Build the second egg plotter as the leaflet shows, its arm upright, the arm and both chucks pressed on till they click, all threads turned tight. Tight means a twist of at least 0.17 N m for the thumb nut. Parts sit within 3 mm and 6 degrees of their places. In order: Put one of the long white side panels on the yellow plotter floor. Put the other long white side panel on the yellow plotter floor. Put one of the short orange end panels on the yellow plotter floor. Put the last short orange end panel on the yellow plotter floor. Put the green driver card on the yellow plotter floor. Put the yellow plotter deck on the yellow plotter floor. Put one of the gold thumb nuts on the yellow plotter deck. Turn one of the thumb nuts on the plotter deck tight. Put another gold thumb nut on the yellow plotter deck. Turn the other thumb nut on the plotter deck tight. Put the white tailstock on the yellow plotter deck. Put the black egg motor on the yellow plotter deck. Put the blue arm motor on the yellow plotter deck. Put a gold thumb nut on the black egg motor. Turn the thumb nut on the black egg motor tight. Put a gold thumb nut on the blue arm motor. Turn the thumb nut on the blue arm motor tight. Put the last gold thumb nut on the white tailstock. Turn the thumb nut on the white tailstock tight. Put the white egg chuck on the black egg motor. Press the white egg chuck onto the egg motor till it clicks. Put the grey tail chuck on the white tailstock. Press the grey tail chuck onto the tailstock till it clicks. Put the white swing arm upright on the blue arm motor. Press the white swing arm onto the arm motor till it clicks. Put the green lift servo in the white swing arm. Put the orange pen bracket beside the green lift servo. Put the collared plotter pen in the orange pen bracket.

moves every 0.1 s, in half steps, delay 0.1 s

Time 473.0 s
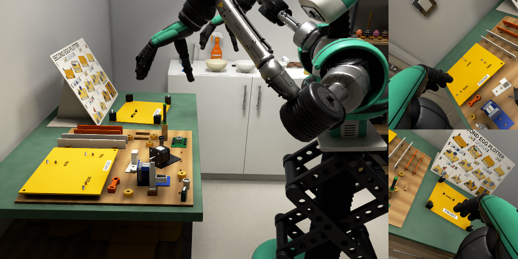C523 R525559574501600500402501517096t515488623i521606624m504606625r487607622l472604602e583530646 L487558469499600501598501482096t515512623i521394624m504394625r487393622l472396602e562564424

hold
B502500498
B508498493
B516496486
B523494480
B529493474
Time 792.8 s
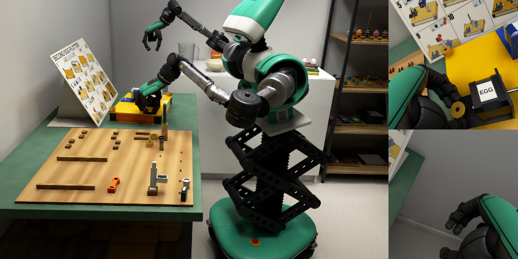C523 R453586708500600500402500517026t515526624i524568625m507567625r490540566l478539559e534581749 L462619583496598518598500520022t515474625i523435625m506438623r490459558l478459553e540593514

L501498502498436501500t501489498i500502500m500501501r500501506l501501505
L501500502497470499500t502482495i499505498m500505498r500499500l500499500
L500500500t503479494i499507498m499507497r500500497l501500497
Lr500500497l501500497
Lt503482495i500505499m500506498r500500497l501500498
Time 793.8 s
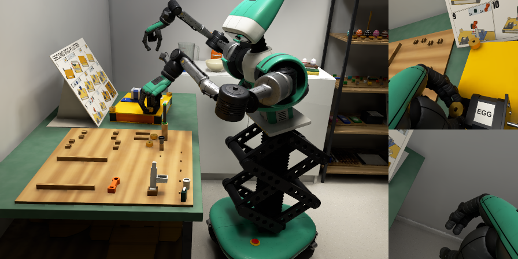C523 R453586708500600500402500517026t515526624i524568625m507567625r490540566l478539559e534581749 L463619584491598515587500549017t515471624i523439624m506439624r490459558l479460553e533591519

L494502497500604500500t500485496m500503499r500499498
L492500498502604499500l500499499
L492500498502602499500t500483495i499503499m500504499e517508489
L493500499503602501500
L493500499504578503500t500489497i499502500m500503499
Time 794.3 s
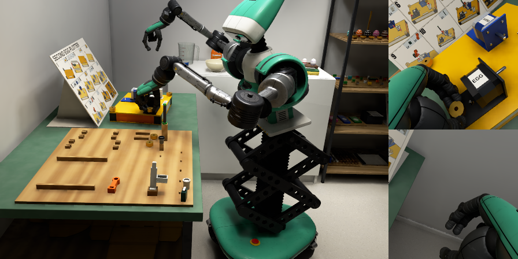C523 R453586708500600500402500517026t515526624i524568625m507567625r490540566l478539559e534581749 L463619584506599516593500464017t516471624i523438624m506438624r490458556l478459551e543594512

L495500498503504501500t499498500i500501500m500501500
L498500496500432500500t499501500i501500500m500499500
L502500499500392500500t499501500i500499500m500498500e505500497
L504500500501380502500t500501500m500497500
L504500503501376502500i500499500
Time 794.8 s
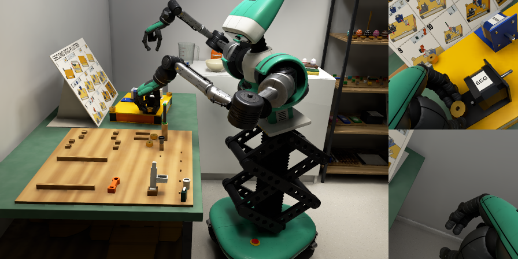C523 R453585708500600500402500517026t515526624i524568625m507567625r490540566l478539559e534581749 L462619583501598517600500492021t515473625i524437625m506437624r490458556l478459551e543594512

L504498503501378502500t500498500i500500501m500500501r500502510l501502508e435480548
L502498504500408500500t501494499i500499501m500500501
L501498502498444501500t501489498i500502500m500502500r500501507l500501506
L500498500499476498500t502483496i499505499m500505498r500499498l500500499
L499500498499494498500t503482495i499506498m500506497r500500497
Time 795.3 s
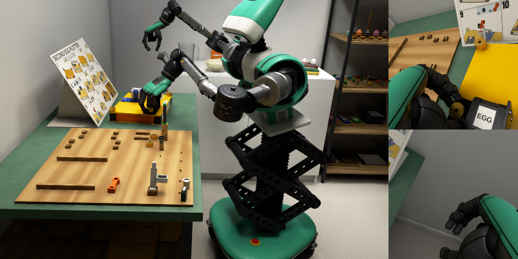C523 R452586708500600500402500517026t515526624i524568625m507567625r490540566l478539559e534581749 L463619584487598514577501564020t513472625i524437625m506437625r490460565l479461559e532592521

L496500497499508498500t502497500i500500501m500499501r500500502l500500501
L496500497499522498500r500500502l500500502
L496500497501560497500r500500502
L495502498501598497500t502495499r500500501l500500501e561506449
L495502496500618500500t502494499
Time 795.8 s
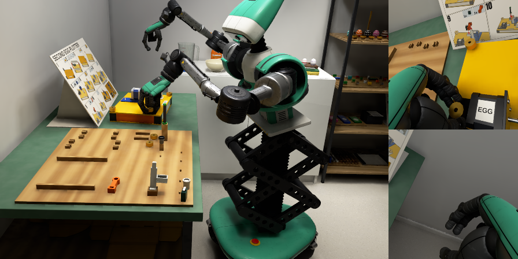C523 R453586708500600500402500517026t515526624i524568625m507567625r490540566l478539559e534581749 L462619584492598516591500541020t515472625i523437626m506437625r490460565l478461559e534592518

L495500496500620500500t500494498
L495500498502618499500t498493498
L491500500503616501500i500501499
Lt497498498i500496499m500495500
L497500499503484501500t496499498m501494501
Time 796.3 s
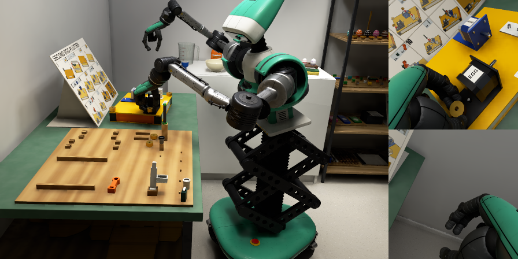C523 R453586708500600500402500517026t515526624i524568625m507567625r490540566l478539559e534581749 L462619584509599514584500446019t518471625i524437626m506438625r490460566l478461559e542595513

L504500498502416499500i500495499m501493501
L504500498503386501500t497498499i500498500m500494501e500498500
L504500500501380502500i500500501m500496501
L504500503500376500500t500499500i500501501e446492540
L502498504500384500500t502501501i500502500m500503500e432480552
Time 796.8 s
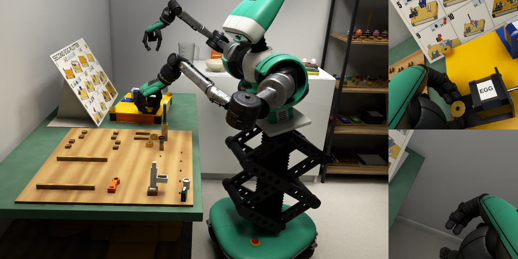C523 R453586708500600500402500517026t515526624i524568625m507567625r490540566l478539559e534581749 L463619583496598518598501519026t512472623i524432626m507430626r490460566l478461559e541595513

L500498504500418500500t503502501i500505500m500506500
L501500502497454499500
Lt502498500i500501500m500501500
L500500500499500498500t502493499i500501499m500501499r500500499l501500499
L500500500500512500500t502487497i499503498m499503498r500500497l501500497
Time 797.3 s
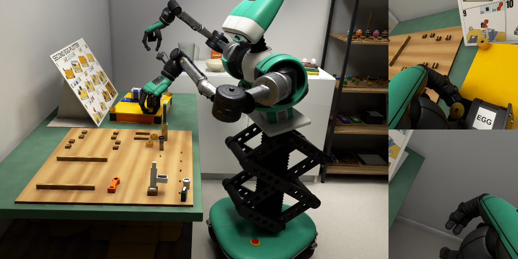C523 R453586708500600500402500517026t515526624i524568625m507567625r490540566l478539559e534581749 L463619584488598514576501564024t514474624i524436626m507435626r490460566l478461559e531592522

L499500498500532500500t502482495i499506498m499506497
L496500497499570498500r500500497
L494500497501604497500t502484495i499506498m500504498r500500497l500500498e563504448
L494500497502620499500t502484496i499507498m500503499l500500498
L492500498503620501500r500500497l500499498
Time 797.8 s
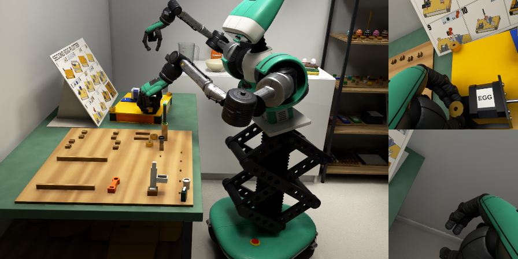C523 R453586708500600500402500517026t515526624i524568625m507567625r490540566l478539559e534581749 L463619584498599517599499516017t515470624i523438624m506439623r491460562l479461556e538593515

L493500499503616501500r499500497l501499498
L493500499503610501500t500487496i499506498l500500498
L496500500504544503500t500495499i500503500m500501500r500500501l500501500
L499500498502460504500t499500500i500499500m500499500l500501501
L503500496501402502500t499501500m500498500
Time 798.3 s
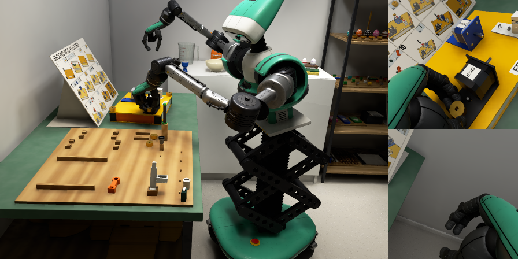C523 R452586708500600500402500517026t515526624i524568625m507567625r490540566l478539559e534581749 L462619584509598515586500449017t516471624i523438625m506440623r490460559l479460553e541596513

L504498498500384500500i500498500m500498500l500500501
L504500503500378500500
L504498503500374500500
L504498503499392503500t501498500i500499500m500496502r500500506l500500505
L501498502498428501500t502491498i500502499m500499501r500500505l501500504
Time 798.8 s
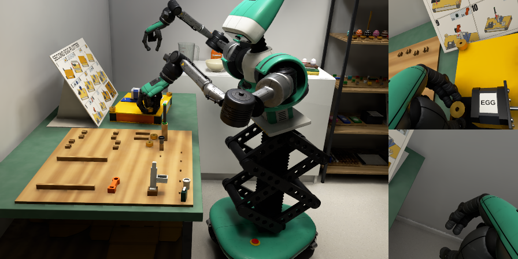C523 R453586708500600500402500517026t515526624i524568625m507567625r490540566l478539559e534581749 L463619583492598517589499545022t514473624i523436625m506438623r491460561l478461555e537594516

L501498502498464501500t503484496i499505498m500503499r499499501l501500501
Lt503480494i499507498m500507497r500500497l501499497
Lt503481495m500505498r500500497l501500497
Lt503483495i499506499r500500497l500500498
Lr500500497l500500498
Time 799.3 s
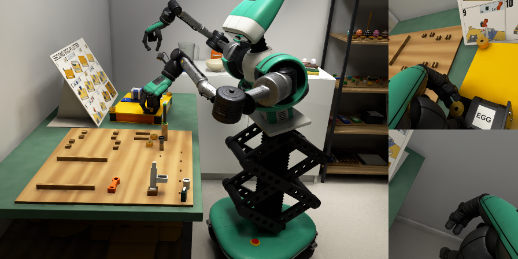C523 R453586708500600500402500517026t515526624i524568625m507567625r490540566l478539559e534581749 L463619584488598514576501564017t514471624i523437624m506439623r490460562l479460556e531594522

L496500497500506500500l500500498
L494500497499538498500r500500497l500499498e525496475
L494502497499574498500l500499498
L494500497500596500500r500499498l500499498
L494500497502602499500m500502500
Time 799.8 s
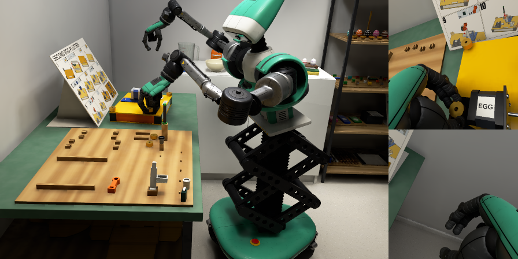C523 R453586708500600500402500517026t515526624i524568625m507567625r490540566l478539559e534581749 L463619584493599516593500536017t514471624i523438625m506439623r490460558l479459553e535593518

L492500498502604499500
L493500499503604501500r499499499l500499499e522508486
L493500499503602501500
L493500499503588501500t501487497i500505499
L496500500501520502500t500496499i500502499m500501499r501500500
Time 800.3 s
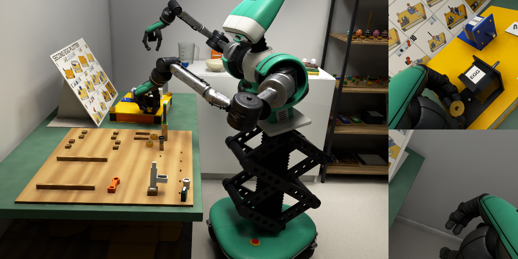C523 R453585708500600500402500517026t515526624i524568625m507567625r490540566l478539559e534581749 L462619584507599515591500459017t515470624i523437625m506439624r490459557l478458551e543596513

L499500498501444502500t499501500i499500500m500499500r501501501l500501501
L504500498501394502500t499501500i499499500m500498500
L504500500501382502500t500501500i499499500m500497501
L504498503501376502500i500499500
L504498503500376500500t501499500i501499501m501498502r499500504l501501504
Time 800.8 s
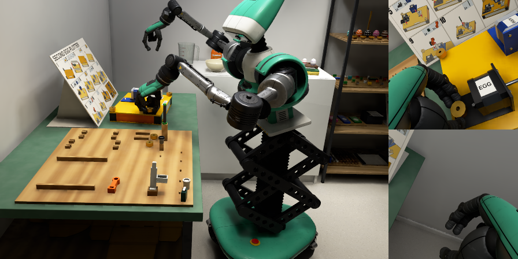C523 R453586708500600500402500517026t515526624i524568625m507567625r490540566l478539559e534581749 L462619583498598518600500508021t514473624i523436625m506437624r491459558l478459552e542595513

L502498504500400500500t502495499i501499500r499500508l501502508
L502498504498436501500t502488498i500503500m500502500r499500506l501501506
L501500502498470501500t503482496i499506498m499505498r500499500l500499500
L500500500497492499500t503481495i499507498m499506497r500500497l501500497
L496500497499506498500t504482495i500506498m500506498r500500497l501500497
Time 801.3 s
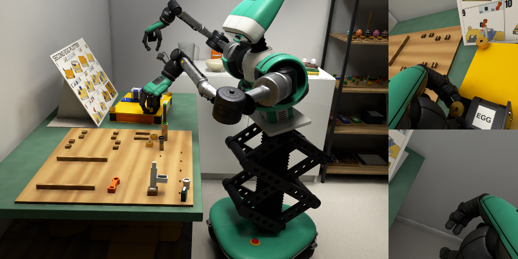C523 R453586708500600500402500517026t515526624i524568625m507567625r490540566l478539559e534581749 L463619584487598514577500564017t513470624i523438625m506439624r490459563l479460557e531594522

L496500497500518500500m500504498r500500497l500499498
L494500497500550500500t503484495m500503499l500500498
L494500497499590498500t503485496i499504499m500501500r500499497l500500498e556502452
L492500498500616500500t502486496r500499497l500499498
L492500498503624501500t502487497m500501500l500499498
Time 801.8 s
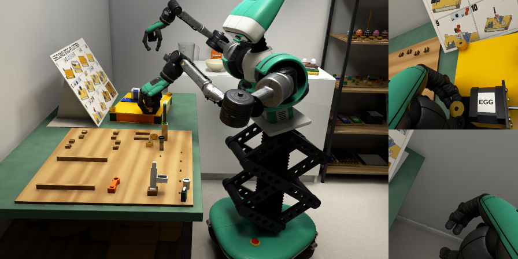C523 R453585708500600500402500517026t515526624i524568625m507567625r490540566l478539559e534581749 L463619584496599516597500526016t514470624i524438625m506440624r490459559l479460553e537595517

L493500499503622501500t501488497i499504499m500501500r500499498
L494500501503620501500t501489497i500504499l500499499
L495500503503578501500t499495499i500502500m501500500
L498500501501494502500t499500500i500501500m500499500r500500501l500500501
L502500499501420502500t498500500i499500500
